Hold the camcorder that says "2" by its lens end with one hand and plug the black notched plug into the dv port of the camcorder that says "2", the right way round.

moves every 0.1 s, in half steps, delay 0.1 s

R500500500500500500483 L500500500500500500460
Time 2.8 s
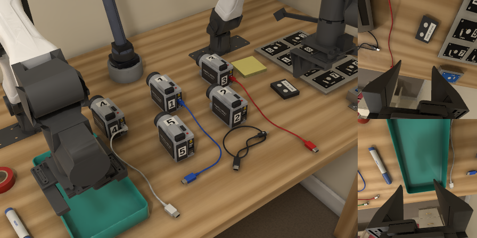C542 R446640368498600503584500555075 L570640449499600501584501555075

R506500511498500498500 L494500497502508500460
R515498529493502493500 L486500489506522499460
R522494548489504490500 L477500482508538499475
R532492562484504485500 L468502472511550498500
R536490573483504483500 L465502470512558498500
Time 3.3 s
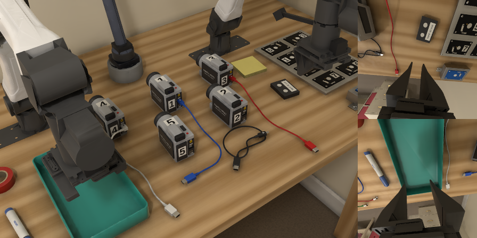C542 R449640374503600499585498553058 L568640447499600505591499540024

R536490585481506483500 L461502467512564498500
R537490591479506482500 L457500464511566496500
R539490594477506482500 L456502462509568493500
R542490590477508480500 L454502462507568493500
R542490590477508480500 L454502462507568493500
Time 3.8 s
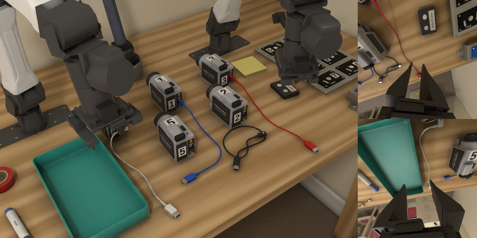C542 R459637394517597481586495550058 L558640439507599512599494489024

R540490588479506480500 L455502464509568493500
R539490584481506483500 L458504462510568491500
R535490579483506483500 L458516462513566494500
R532492572484504485500 L455532464519564495500
R528492563488502490500 L457546464523558498500
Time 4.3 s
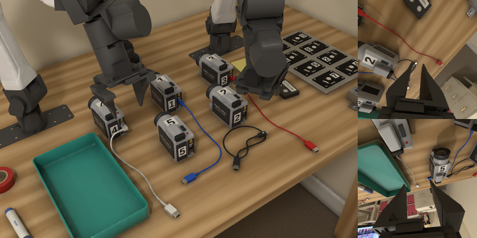C542 R468635414529589466588489547058 L548642430519598512578493438024

R527492557489502492500 L457556466525552498500
R524494549491502492500 L464556472520544499500
R522494540491502494500 L469552477514536498500
R519494532493502495500 L477542482508528499500
R514494523 L484532487506520499500
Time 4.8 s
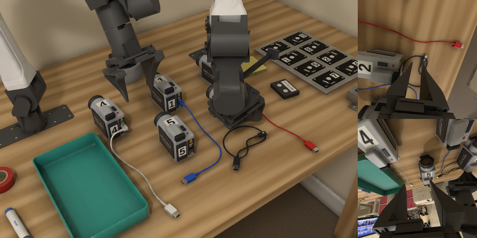C542 R474634426534584458588488546058 L539653423525595519550504414024

R508496513 L491522494504512499500
R505498507498500498500
hold
hold
L500506502502502500500
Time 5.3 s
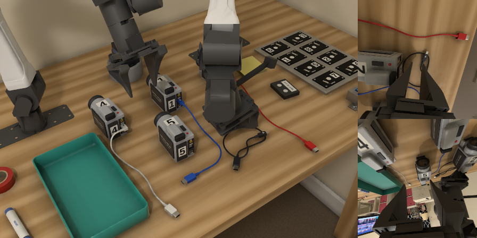C542 R475633428535583457588487546058 L538656422527595518544505411024

hold
hold
L498504500
L498504500502502500494
L505504497500502502500
L512504492497504506500
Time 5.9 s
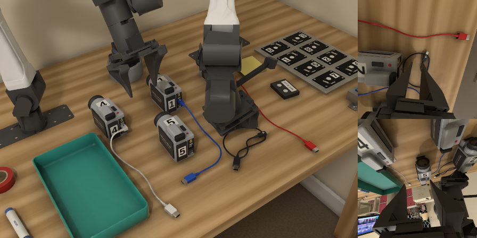C542 R475633428535583457588487546058 L538657422527595519544506410018

L516510489496506512500
L522514490498508514500
L524516490496506513500
L520516491496506510500
L511520496497504506500
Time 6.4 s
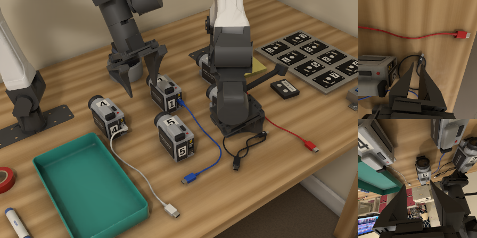C542 R475633428535583457588487546058 L542660420520597516539507408018

L504522501499502504500
L502522502502500502500
L502514500
L500512500
hold
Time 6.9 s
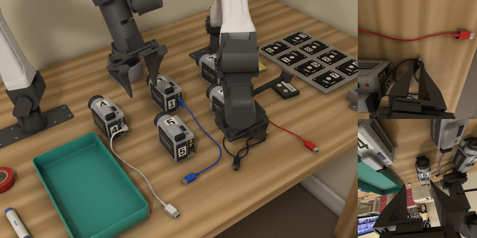C542 R475633428535583457588487546058 L543664420518597515538508408018

hold
hold
L502506500500500502500
L502506500497502504500
L500504500
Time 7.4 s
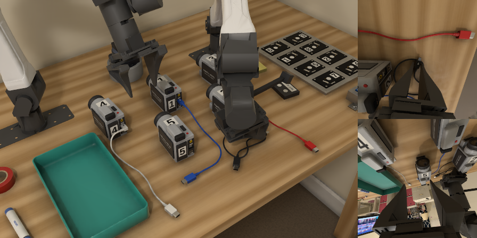C542 R475633428535583457588487546058 L543664420518597515538507408018

hold
hold
L502502498498498502482
hold
hold
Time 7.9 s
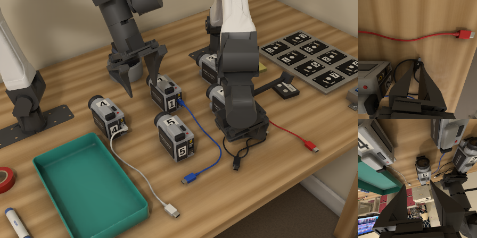C542 R475633428535583457588487546058 L543664420517598514537507407018

L500504500500500502500
hold
hold
hold
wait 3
L500482502500488500500
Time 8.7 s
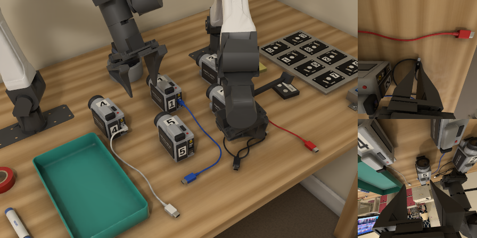C542 R475633428535583457588487546058 L543664419517598514537507407009

L502462502500478500500
L502448502498464500500
L503452507496454497500
L506466513494446497500
L507480517490440496500
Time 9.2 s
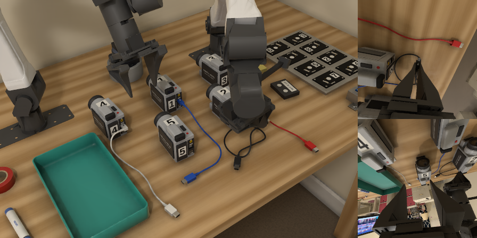C542 R475633428535583457588487546058 L544655420515598516558504419009

L507492519490438496500
L507494521492440497500
L507494521494440497500
L509492520492440499500
L507490517492440499500
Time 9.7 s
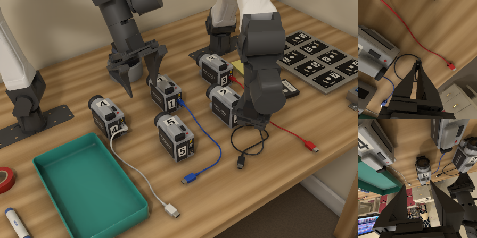C542 R475633428535583457588487546058 L545654425510598517590499456009

R504500501 L507490517494440499500
R525498510497502495500 L507494519496440499500
R549496522495504493500 L509496522498440500500
R571496534494506489500 L509494522500440498500
R581496540492506488500 L509494520500440498500
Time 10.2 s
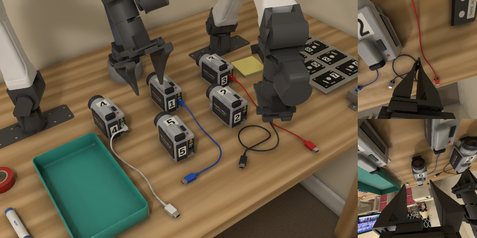C542 R481633431536582455588486545058 L547653429502599517600497504009

R582498544490506488500 L509494520500440500500
R581500546490506488500 L509492522502440500500
R581508546492506488500 L509492520502440498500
R584514544493504491500 L507494519504440499500
R578524542497504493500 L505498517502444498500
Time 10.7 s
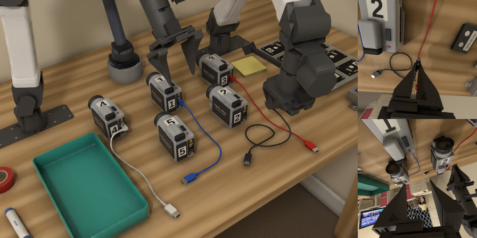C542 R499633441541575448589481542058 L549653434495598518586495550009

R569532536 L502504512498450498500
R556534530 L496512512498458498500
R546530528 L492520513498464498500
R535522522 L490518511498474498500
R526516514 L493514507498482498500
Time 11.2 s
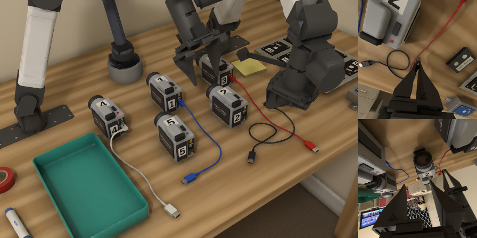C542 R513640448541574447589480541058 L548656437491598515563494577010

R517510507 L495504503498490500500
L498500502
L500498502
L502496502500498500500
R504500503
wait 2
R503512507
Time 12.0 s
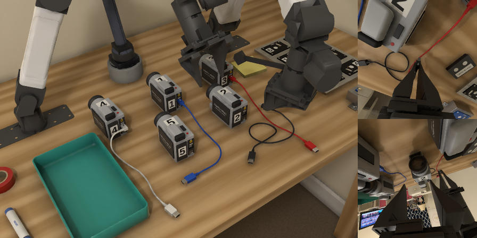C542 R515642449542574447589480541058 L547658438490598515559494581010

R506524511498498500500
R507538517500496498500
R507544517
R506546513502498500500
R507544507
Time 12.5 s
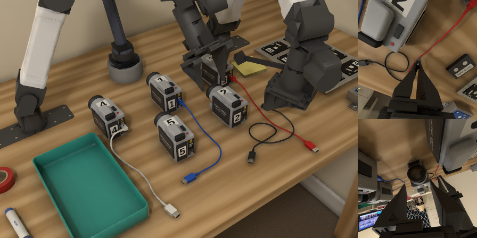C542 R516648452543573448588478543058 L547658438490598515559494581010

R506538499
R504532499
R502526498
R501520496500500502500
R501514496
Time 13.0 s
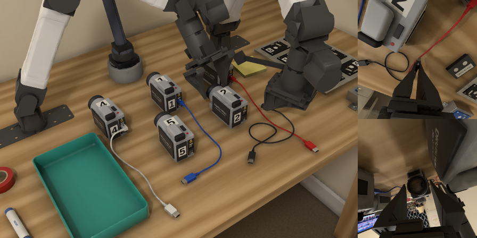C542 R518654452544573448588478543058 L547658438490598515559494581010

hold
hold
R500508498500500502460
R500508498500500502460
R501508494500500502460
R501508496500500502490
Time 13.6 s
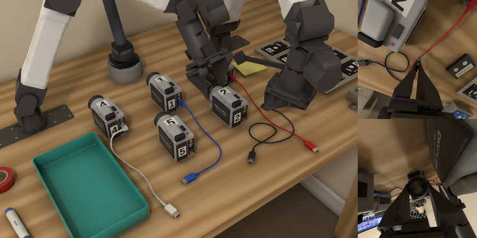C542 R518655452544573448588478543045 L547658438490598515559494581010

R500508498500500502490
R501508496500500502490
hold
R500508498
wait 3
R500502498500496500500
R500498498500492500500
R500496502500486498500
R499496506498482498500
R496496510498476500500
R497498508500474500500
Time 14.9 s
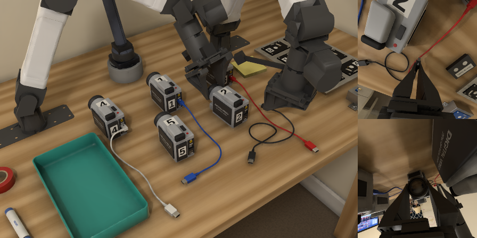C542 R518654453548573450584478549045 L547658438490598515559494581010

R494496513500470500500
R492496525500468498500
R492496521500470500500
R492496521500472500500
R495496519500476500500
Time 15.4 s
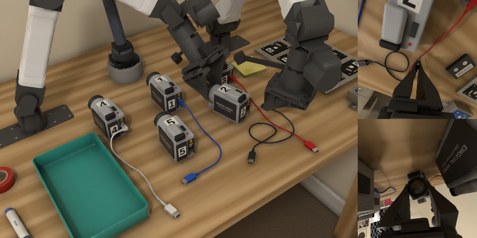C542 R516654454557572460572479566045 L547658438490598515559494581010

R495496519500480498500
R495496515500484498500
R495496515500486500500
R497496516502490500500
R498496514
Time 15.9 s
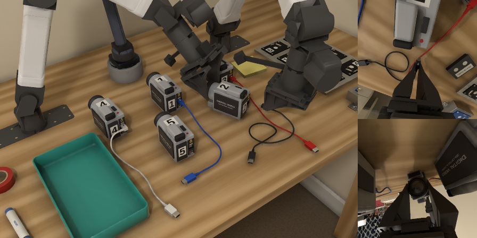C542 R515654456562571466564480575045 L547658438490598515559494581010

hold
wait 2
R498496512 L489498504
R500496510 L476498508500500502500
L474498512
R500496512 L474498510499500504500
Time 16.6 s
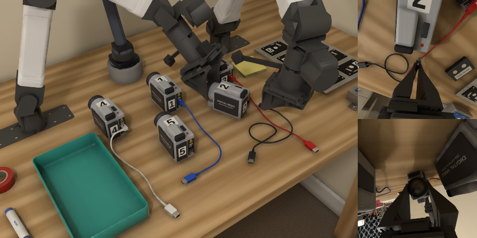C542 R515654456562571466563480575045 L545658439489598515559494581010

L478496509
L485496508
L489496504
hold
hold
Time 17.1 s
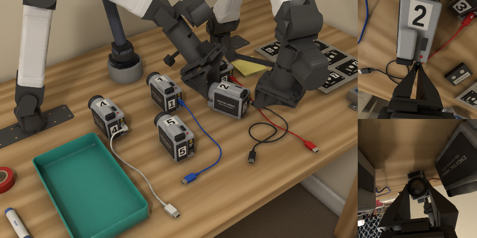C542 R515654456562571467563480575045 L541658440488598515559495581009

L498496500
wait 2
L493496503502498500500
L492494509504498499500
L492494511
L492496509
R505492507503496496500 L488496512504500503500
R510488504501498494500 L485494516508500503500
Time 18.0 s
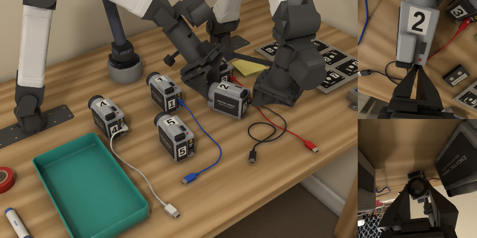C542 R515654456562571467563480575045 L540657441489598517558493581009

R516486503501498492500 L478492521511500506500
R518482499502500490500 L475490526513500508500
R520480501 L473490528
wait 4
L473492526511502506500
L473492526510502504500
R518482501 L476494524
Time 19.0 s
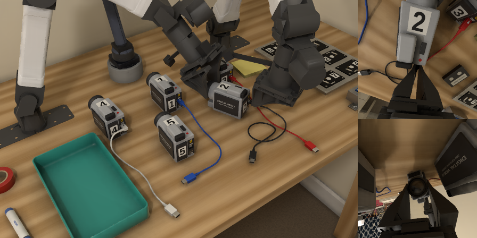C542 R516654455562571466563480575045 L540657442489598517558493581009

L476498524509500508500
L476500524
R518484501 L476502524
hold
hold
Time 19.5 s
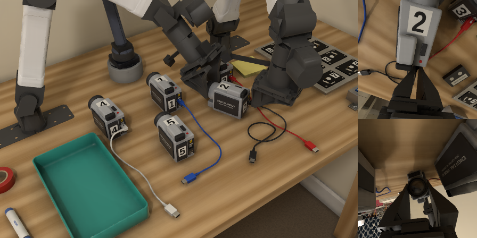C542 R516654456562571466563480575045 L540658442491598515558493581009

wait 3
R525476496500502488500 L468490533516500513500
R532468489501506484500 L460484542520502515500
R542458481500510478500 L448480556527502521500
R552446470499514471500 L435476570534502526500
R561436462496518465500 L423470584541502531500
R571424451497522459500 L411464597549502537500
R581414443495526455500 L399458609556500542500
R588406436494528450500 L387454619561500547500
R591398430493530446500 L380450626561500549500
R593394426493532444500 L375446629560500551500
R595394427 L375448629562500551500
hold
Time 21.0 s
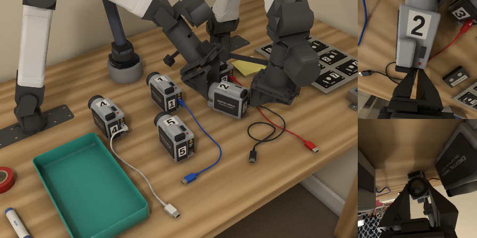C542 R516654454562570465564480574045 L539658443491598515558493581009

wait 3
R575422450495522457500 L413464593550500539500
R553448474499512469500 L441478561534500526500
R529474497501502484500 L471490530518498513500
R508498515503494496500 L500498500502498500500
R492510525503490505500 L517500483495498493500
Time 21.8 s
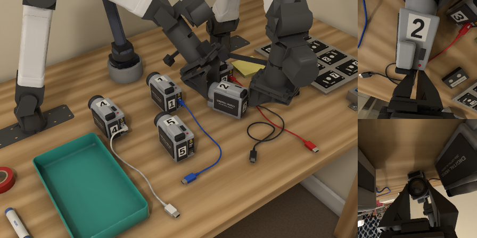C542 R515654455562571466563481575045 L539658443491598515558493581009

R481518531505488509500 L530502468488498488500
R479518527504488511500 L528500468
hold
hold
R491508515503492505500 L511498484493500495500
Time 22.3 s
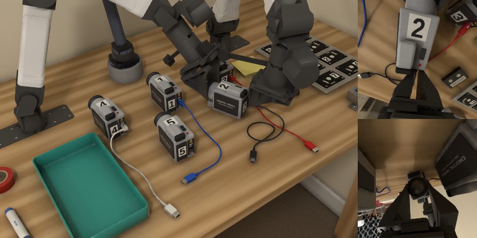C542 R515654457562572468562480576045 L539658442492598516557492582009

R501500506502496500500 L497496495498500500511
R503500507502496498500 L496496497500500500500
L501496496
hold
R502500511502496500513
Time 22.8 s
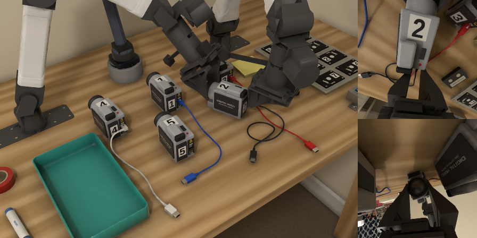C542 R515654456562571467563480575045 L539658443491598516557492581020

hold
hold
hold
L503498496
L510492491
R503496509 L517480483
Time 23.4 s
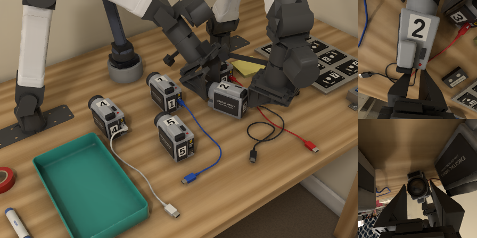C542 R515654456562571467563480575058 L539658442491598516557492582020

R503484509 L528460478
R501468506 L538440480498500500500
R497440506 L546426492494500499500
R489416504 L552420505488500496500
R468408486 L554428517487500494500
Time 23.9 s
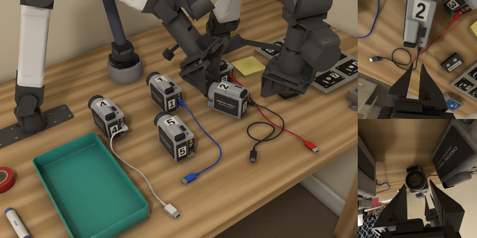C542 R515648456562572467562481576058 L547645438492599513557494582020

R444414470 L551434523485500491500
R436430461 L545446522485500491500
R436446459 L535458518487502494500
R445464466 L522472512490502496500
R456474474 L511484508496500497500
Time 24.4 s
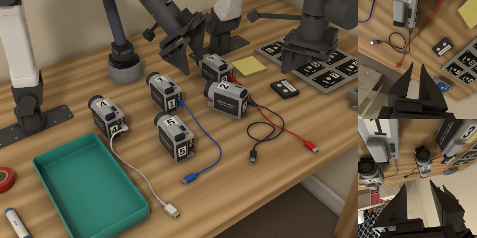C542 R503630449563571469561479576058 L557634442497600502557500582020

R472484483
R485492491
hold
hold
hold
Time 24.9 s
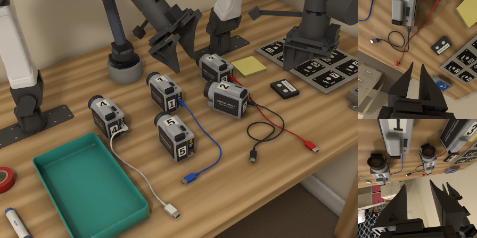C542 R499628447563571468561479576058 L557633443497600502557500582020

hold
hold
hold
hold
hold
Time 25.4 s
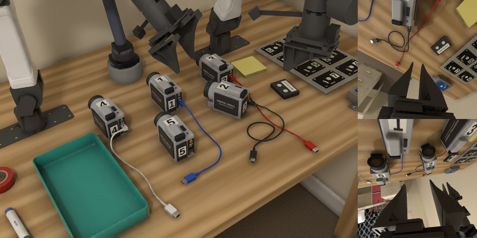C542 R499628447563571468561479576058 L557633443497600502557500582020

done
